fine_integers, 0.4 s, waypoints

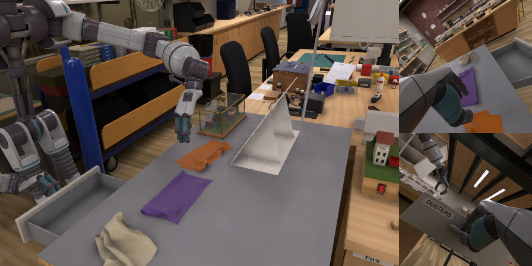R 321 -210 767, 88 -2 -47, 47 -1 88, 0, tips 23 48 152, 34 67 155, 6 67 154. L 759 67 997, 0 -1 -100, -24 97 0, 42, tips 21 -27 153, 30 -89 155, 6 -89 154. Base. Camera 1278 -839 1506, -41 80 -44, 90 44 -3
32146,-21038,76741,15727,15479,9199,0,2284,4750,15235,3355,6654,15497,605,6745,15412,75871,6665,99731,3800,-31145,72,4159,2090,-2707,15330,2981,-8885,15480,585,-8927,15441,0,0,0

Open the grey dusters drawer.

30589,-21026,76942,15714,15483,9208,0,2483,7203,14193,2903,4854,14655,645,5910,14986,75780,6692,99807,3801,-31151,73,4191,2102,-2679,15332,2976,-8868,15477,588,-8966,15437,-2,-4,0
